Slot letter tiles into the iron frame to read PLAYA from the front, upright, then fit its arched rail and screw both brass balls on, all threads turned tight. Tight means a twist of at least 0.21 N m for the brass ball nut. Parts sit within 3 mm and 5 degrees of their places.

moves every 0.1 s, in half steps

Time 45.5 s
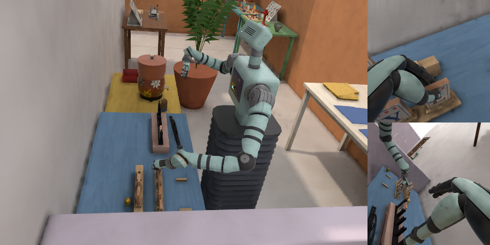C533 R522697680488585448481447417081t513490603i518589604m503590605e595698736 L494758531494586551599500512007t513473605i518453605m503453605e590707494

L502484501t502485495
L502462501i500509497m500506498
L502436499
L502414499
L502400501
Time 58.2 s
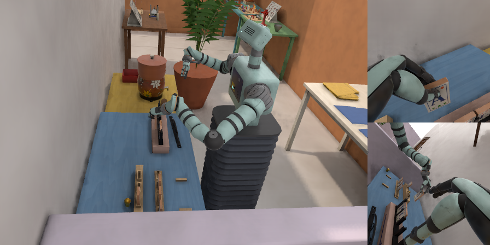C533 R522697680488585448481447417081t513490603i518589604m503590605e595698736 L484717590495585552599500510006t512471605i517453606m503452606e554691508

L519498603
L517496602
L517496602
L517500601
L516520590
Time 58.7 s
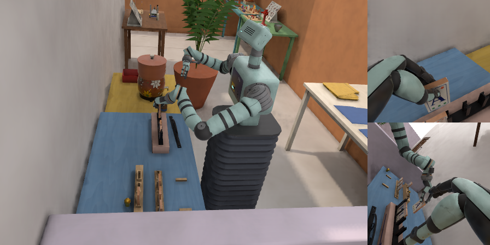C533 R522697681488585448481447417081t513490603i518589604m503590605e595698736 L488718620495585552599499510006t512471605i517453606m503452606e545695530

L515540573
L509550540
L506546510
L503526497
hold
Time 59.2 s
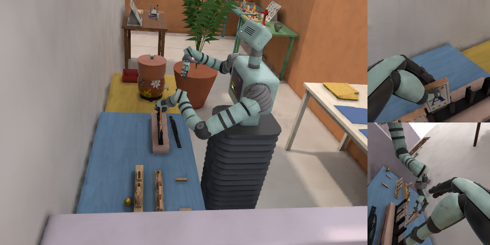C533 R522697680488585448481447417081t513490603i518589604m503590605e595698736 L489729628495585552599500510006t512471605i517453606m503452606e546701539

L503498497
hold
L502498499
L501504498501496504500
L501514496502492507500e508510502
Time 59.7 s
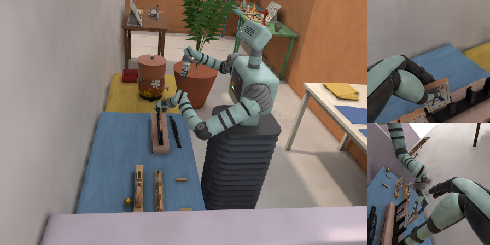C533 R522697681488585448481447418081t513490603i518589604m503590605e595698736 L489730628492585553599502512006t512471605i517453606m503452606e547702540

L503524497
L502530499499498502500
L502532499499500502500
L502532499
L502534499
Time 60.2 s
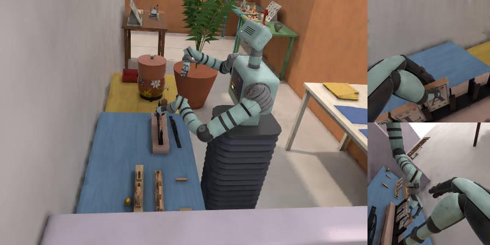C533 R522697681488585448481447418081t513490603i518589604m503590605e595698736 L488740628490584553599503514006t512471605i517453606m503452606e549705540

L503532497
L503524497
L502516499
L502508499
hold
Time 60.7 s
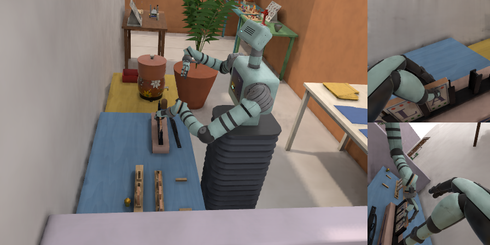C533 R522697681488585448481447418081t513490603i518589604m503590605e595698736 L489746628490584553599503514006t512471605i517453606m503452606e551708541

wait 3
Lt502488496i500508497m500504498
Lt501496499i500503499m500501499
Lt500501500i500499500m500499500
L502494499t500501500m500499500
Lt500502500i500498500m500498500
Lt500502500i500498500m500497500
Lt500505500i500493500m500494500
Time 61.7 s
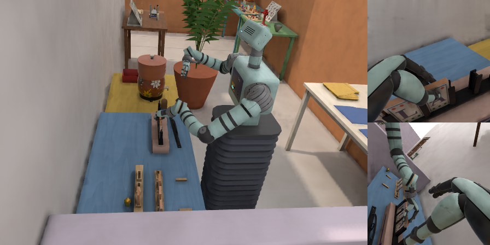C533 R522697681488585448481447418081t513490603i518589604m503590605e595698736 L489745628490584553599503514011t512474605i518450606m503449606e551708541

Lt500510500i500489500m500490500
Li500489499m500490499
Lt500505499
Lm500497500
Li500499500
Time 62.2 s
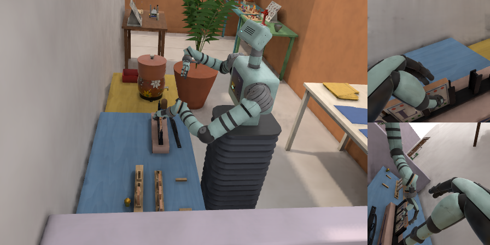C533 R522697681488585448481447418081t513490603i518589604m503590605e595698736 L489745628490584553599503514032t512483604i518438605m503438605e551708541

hold
hold
L501494498
L501472498e489488495
L502446494e484480489
L503424482t500500501e483474479
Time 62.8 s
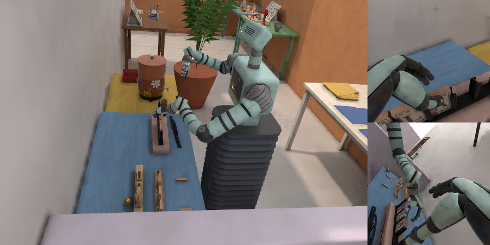C533 R522697681488585448481447418081t513490603i518589604m503590605e595698736 L488737627490584553599503514032t512483604i518438605m503438605e549706540

L504414464e486470463
L507440431e501478438
L508474405502502499500e520486414
L508492390e531488405
L507498388e537484407
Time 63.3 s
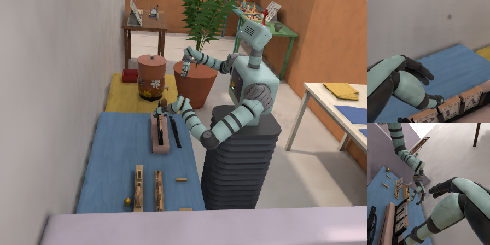C533 R522697680488585448481447418081t513490603i518589604m503590605e595698736 L490727604490584554599503513032t512483605i518438605m503438605e552700521

L506502390e542480412
L506500390501500498500
L508500390
L508500390502502499500
L509500388
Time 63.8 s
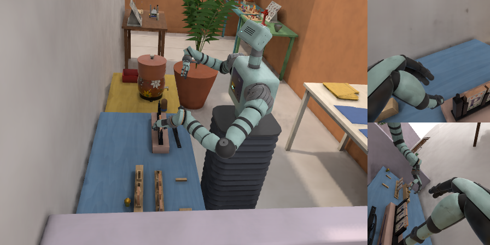C533 R522697681488585448481447418081t513490603i518589604m503590605e595698736 L492728574491583555599502513032t512483605i518438605m503438605e566693498

L509500388
L506500390501500498500
L506502391502500499500e547444453
L506500391
L508500392501500498500
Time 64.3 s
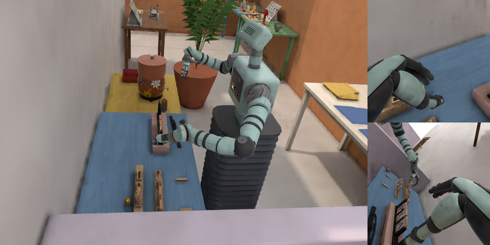C533 R522697680488585448481447418081t513490603i518589604m503590605e595698736 L494728543492583556599501513032t512483605i518438605m503438605e581679483

L508502390
L508500392
L507506394502502501500
L506520400
L504550426
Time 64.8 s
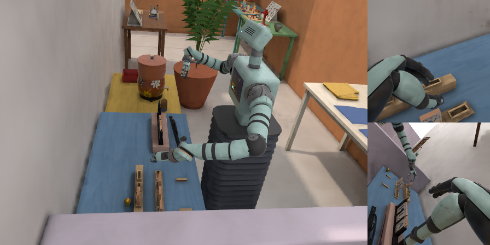C533 R522697680488585448481447417081t513490603i518589604m503590605e595698736 L496733514493582557599501512032t512483605i518438605m503438605e590672479

L506582458
L503594482
L503594497
L503574503
L503548503
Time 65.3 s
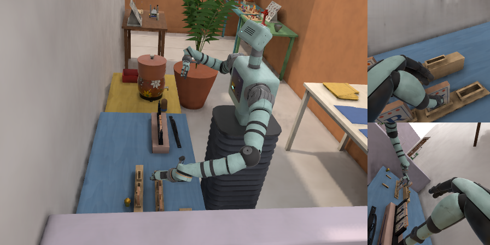C533 R522697680488585448481447417081t513490603i518589604m503590605e595698736 L496756510493582557599500512032t512483605i518438605m503438605e589691485

L503522503
hold
hold
hold
Lt500496500i500503500m500503500
Lt500494500i500505500m500506500
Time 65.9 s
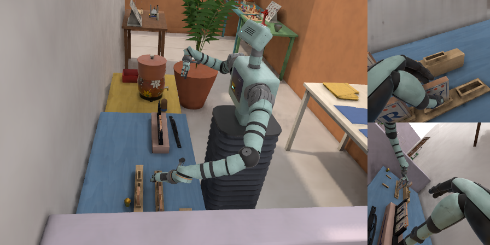C533 R522697680488585448481447417081t513490603i518589604m503590605e595698736 L496758510493582557599500512031t512482605i518439605m503439606e589693486

Lt500494500i500505500
Lt500494500i500505500m500506500
Lt500495500i500505500m500506500
Lt500495500i500505500m500506500
Lt500494500i500505500m500506500
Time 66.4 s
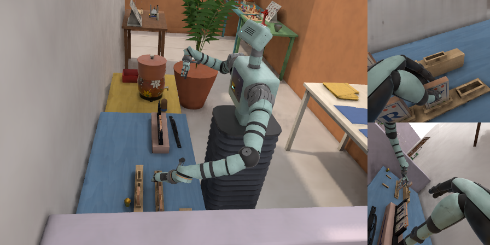C533 R522697680488585448481447417081t513490603i518589604m503590605e595698736 L496758510493582557599500512013t513473605i518447605m503448606e589693486

Lt500494500i500505500m500506500
Li500505500m500502500
Lt500499499i500506500m500501499
Lt500494498i500502499m501504498
Lt501488496i500505498m501506498
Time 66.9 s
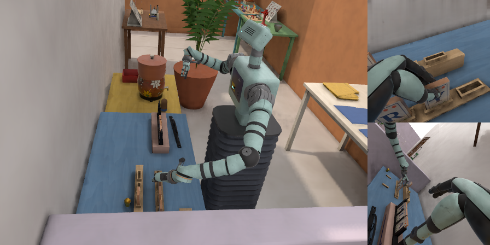C533 R522697680488585448481447417081t513490603i518589604m503590605e595698736 L496758510493582557599501512008t512472605i518452606m503451606e589693486

Lt502482494i499507496m500506497
Lm500506497
L502492501i499508497
L502474501
L502448501
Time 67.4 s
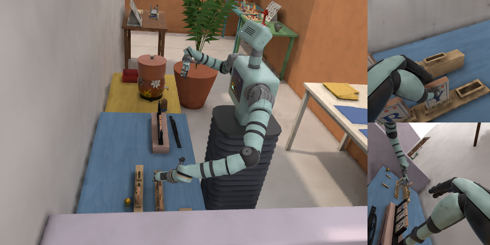C533 R522697680488585448481447417081t513490603i518589604m503590605e595698736 L496756510493582557599501512006t513470605i517451605m503451606e589691485

L502422499
L501402498
L502394501
L502392507e505424481
L499400525
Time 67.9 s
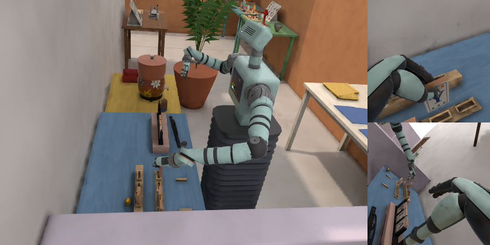C533 R522697680488585448481447417081t513490603i518589604m503590605e595698736 L496731511492582556599501512006t513469605i517451605m503451606e592673478

L498412549
L498440574
L496466595
L498484603
L498492603
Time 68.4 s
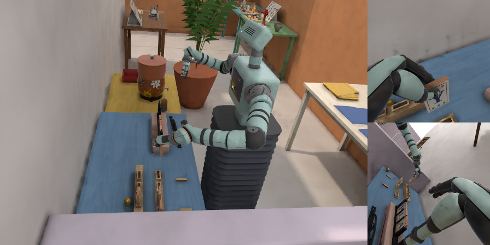C533 R522697680488585448481447417081t513490603i518589604m503590605e595698736 L495717532493582556599501512006t513469605i517451605m503451606e586664479

L497494605
L498496603
L496496603
L497496605
L498494603
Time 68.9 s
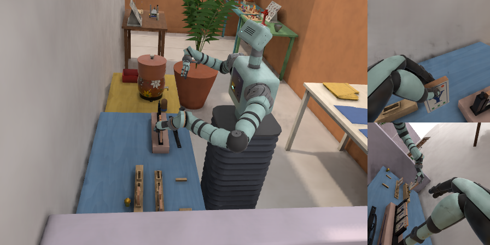C533 R522697680488585448481447417081t513490603i518589604m503590605e595698736 L493717561493582557599500512006t513469605i517451605m503451606e572675487

L496494603t500485495i500510497m500506498
L498496603
L498496603
L498496601
L498496601
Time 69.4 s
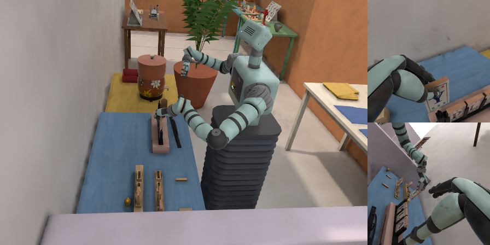C533 R522697680488585448481447417081t513490603i518589604m503590605e595698736 L491717591493582557599500512006t512470605i518451606m503451606e555685504

L498496601e448516579
L498496601
L496496601
L496494601
L498494601
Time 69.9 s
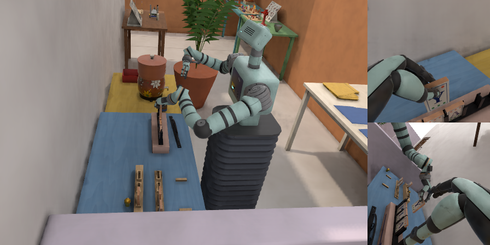C533 R522697681488585448481447417081t513490603i518589604m503590605e595698736 L489717620493582557599500512006t512470605i518451606m503451606e542689528

L499500599e478500593
L498522587e489506584
L499542568e501518569
L500548537e509522542
L502544509e512520516
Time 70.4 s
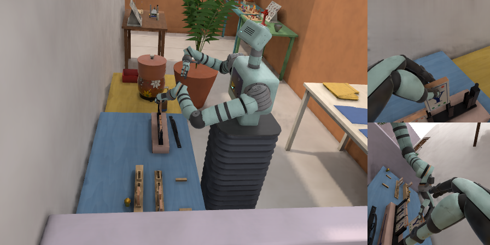C533 R522697681488585448481447418081t513490603i518589604m503590605e595698736 L488725642493582556599500512006t512470605i518451606m503451606e540692549

L503526497
L502506494
hold
hold
L502504499501500504500
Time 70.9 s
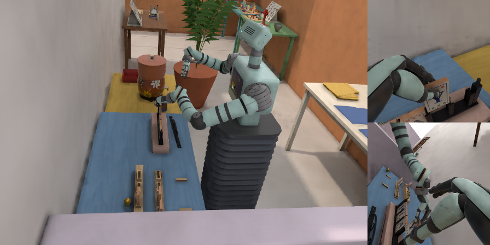C533 R522697680488585448481447418081t513490603i518589604m503590605e595698736 L488729642493582557599500512006t512470605i518451606m503451606e541694549

L502514499500502506500
L501524498501502504500
L501530496
L503532497
L502532499
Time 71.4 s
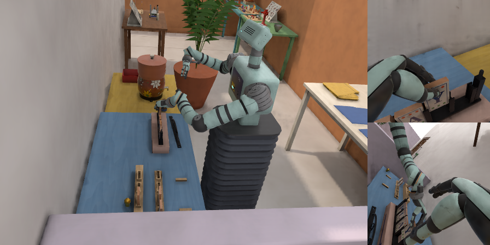C533 R522697680488585448481447417081t513490603i518589604m503590605e595698736 L487736641491582557599503511006t512470605i518451606m503451606e543698550

L502532499
L502532499
L502526499e502506507
L503516497
L503506497
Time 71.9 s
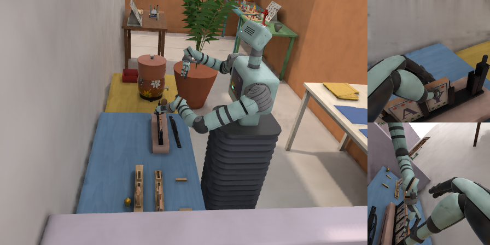C533 R522697681488585448481447418081t513490603i518589604m503590605e595698736 L487745642491582557599503511006t512470605i518451606m503451606e545701551

hold
hold
hold
Lt501492498i500505498m500503499
Lt499500500i500501500m500501500
Lt500501500i500499500m500499500
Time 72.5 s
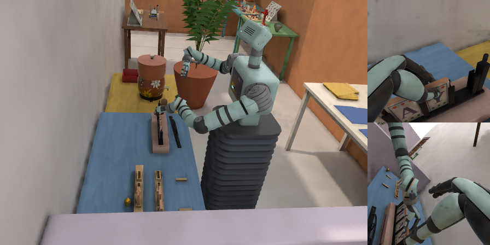C533 R522697681488585448481447418081t513490603i518589604m503590605e595698736 L487745642491582557599503511008t512471605i518450606m503450606e545701551

Lt500501500i500498500m500498500
Lt500501500i500497500m500497500
Lt500502500i500497500m500497500
Lt500508499i500493499m500493499
Lt501511499i500490499m501490499
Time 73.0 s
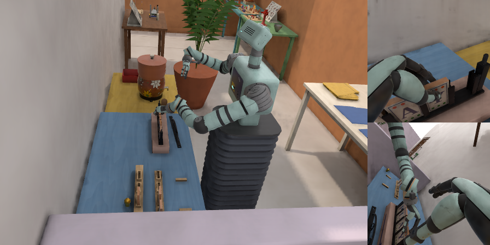C533 R522697681488585448481447418081t513490603i518589604m503590605e595698736 L487745642491582557599503511019t512476605i518445605m503445606e545701551

hold
hold
Lt500502500m500499500
hold
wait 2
L501484498
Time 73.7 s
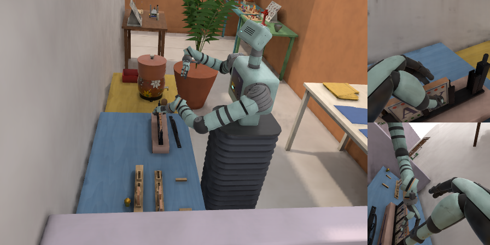C533 R522697681488585448481447418081t513490603i518589604m503590605e595698736 L487745642491582557599503511033t513483605i518438605m503438605e545701551

L501460498
L503436490
L504416478e482466470
L505424452e483466449
L506454419
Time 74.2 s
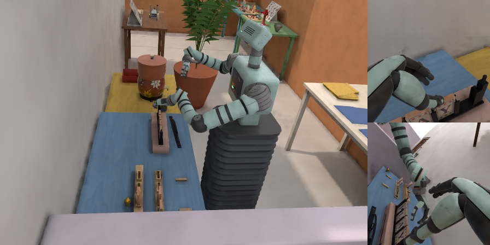C533 R522697681488585448481447418081t513490603i518589604m503590605e595698736 L488729636490582557599504511032t513483605i518438605m503438605e542695543

L508482398499500498500
L510494393
L510500393e526484408
L509500394498500499500
L508500392
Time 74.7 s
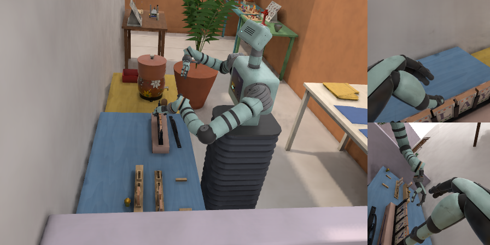C533 R522697680488585448481447418081t513490603i518589604m503590605e595698736 L490727607491582556599503512032t513483605i518438605m503438605e549692517

L508500392499500498500
L510502391
L510502391499500498500e547460424
L508500392
L508500392498502499500
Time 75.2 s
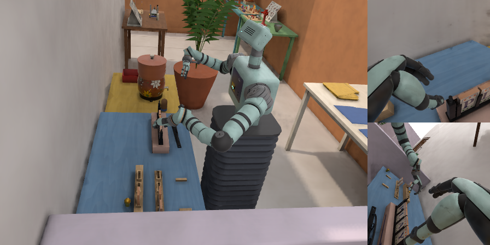C533 R522697680488585448481447418081t513490603i518589604m503590605e595698736 L492727578492583555599502512032t513483605i518438605m503438605e562683496

L510498393
L509498394498500499500
L507500394
L507500394499500498500
L509500394
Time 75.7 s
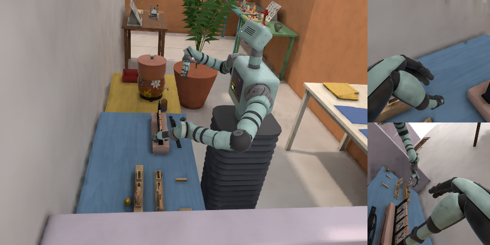C533 R522697680488585448481447418081t513490603i518589604m503590605e595698736 L495728548492584554599502511032t513483605i518438605m503438605e577670483

L509500394499500498500
L507498394
L508498392498500499500
L508498392496498499500
L509500394
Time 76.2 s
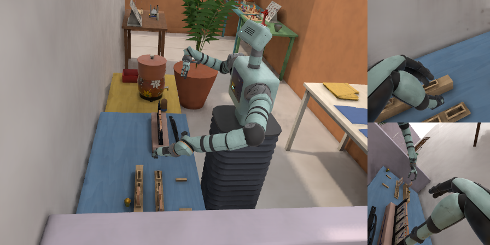C533 R522697680488585448481447417081t513490603i518589604m503590605e595698736 L497728518493585553599501512032t513483605i518438605m503438605e586660479

L509500396
L509498396
L509498396498502499500
L509498396
L506504398e496538505
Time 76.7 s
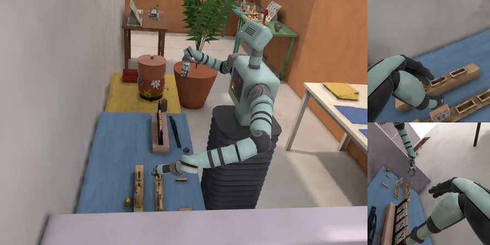C533 R522697680488585448481447417081t513490603i518589604m503590605e595698736 L499728488494585552599500511032t513483605i518438605m503438605e593667477

L506514400498498501500e489554509
L507538417e480570519
L507570448e469578529
L505590476e463576535
L502596494
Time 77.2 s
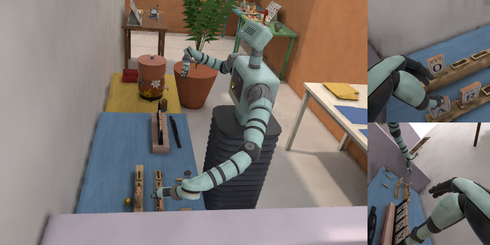C533 R522697680488585448481447417081t513490603i518589604m503590605e595698736 L501743469493585552599501512032t513483605i518438605m503438605e586686484

L499582502496500499500
L497558503
L499534504
L501512502
hold
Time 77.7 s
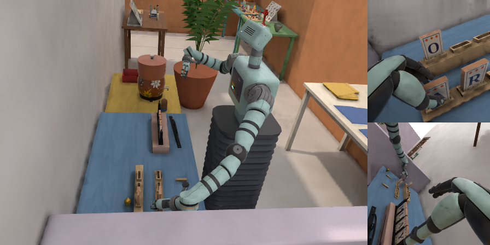C533 R522697680488585448481447417081t513490603i518589604m503590605e595698736 L501758469494586551599500512032t513483605i518438605m503438605e577694491

hold
hold
hold
hold
L499496502
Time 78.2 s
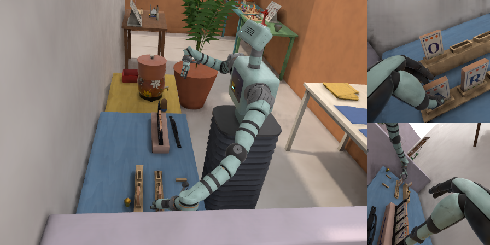C533 R522697680488585448481447417081t513490603i518589604m503590605e595698736 L501758469494586551599500512032t513483605i518438605m503438605e577694491

hold
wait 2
Lt500494500i500504501m500506500
hold
Lt500494500i500505500m500506500
Lt500495500i500507500m500506500
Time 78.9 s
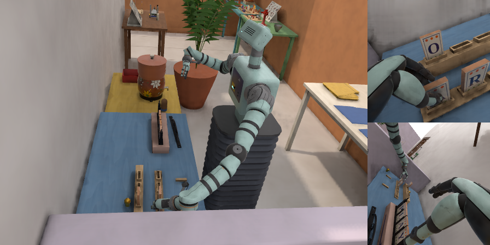C533 R522697680488585448481447417081t513490603i518589604m503590605e595698736 L500758469494586551599500512022t513478605i518442606m503444606e577694491

Lt500496500i500507500m500506500
Lt500496500i500506500m500506500
Lt500495500i500507500m500506500
Lt500495500i500507500m500506500
Lt500497500i500507500m500502500
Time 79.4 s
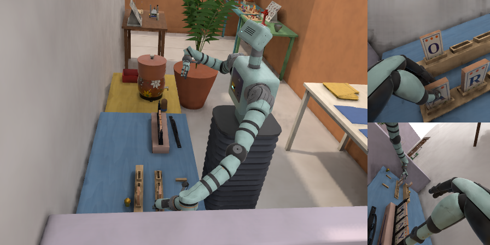C533 R522697680488585448481447417081t513490603i518589604m503590605e595698736 L500758469494586551599500512009t513473605i518451606m503452606e577694491

Lt500498499i500506499m500502499
Lt500492498i500505498m500503498
Lt501486495i499507496m500505497
Lt502483494i499508496
Lm501505498
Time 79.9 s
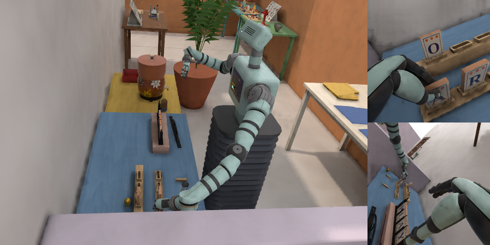C533 R522697680488585448481447417081t513490603i518589604m503590605e595698736 L500758469494586551599500512006t513472605i518453606m503453605e577694491

L502484501
L502460501t501486495
L502430501
L504404501
L503392503
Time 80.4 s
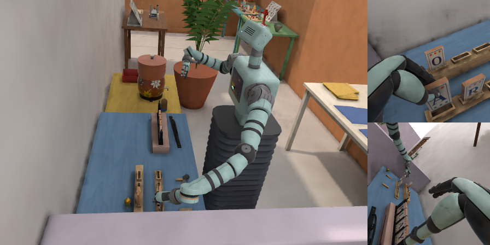C533 R522697680488585448481447417081t513490603i518589604m503590605e595698736 L500744469494586550599500512006t513471604i518453606m504452606e586687484

L501388504
L500394521e529436473
L499406548
L498430574
L496460595
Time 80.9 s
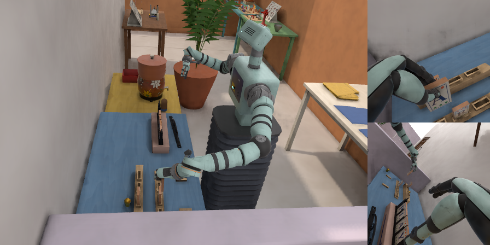C533 R522697680488585448481447417081t513490603i518589604m503590605e595698736 L500719479494586550599500512006t513471604i518453606m504452606e595671477

L495482605
L494492609
L494494610
L494494610
L494494609
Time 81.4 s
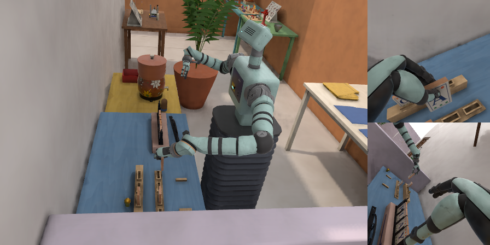C533 R522697680488585448481447417081t513490603i518589604m503590605e595698736 L497717509494586550599500512006t513471604i518453606m504452606e594666477

L496496609
L496494609
L496494609
L496496609
L495494607
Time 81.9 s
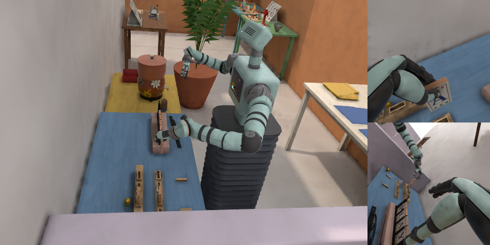C533 R522697680488585448481447417081t513490603i518589604m503590605e595698736 L495717539494586550599500512006t513471604i518453606m504452606e583671480

L495494607
L496496609
L497496607
L495496607
L497496607
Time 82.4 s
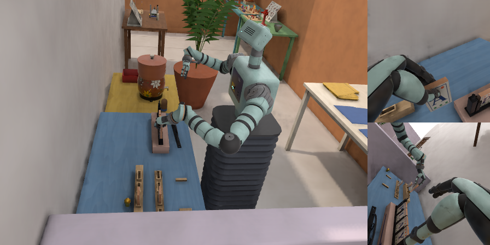C533 R522697680488585448481447417081t513490603i518589604m503590605e595698736 L492717570494586551599500512006t513471604i518453606m504452606e566682492

L497496607
L497496607t502486495m500506497e437520574
L495494605
L495494605
L497496605
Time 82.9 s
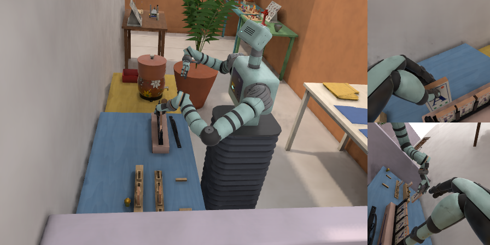C533 R522697680488585448481447417081t513490603i518589604m503590605e595698736 L490717600494586550599500512006t513471604i518453606m504453606e549688514

L497496605
L497496605
L497496605
L495496605e476492599
L495496605e482486601
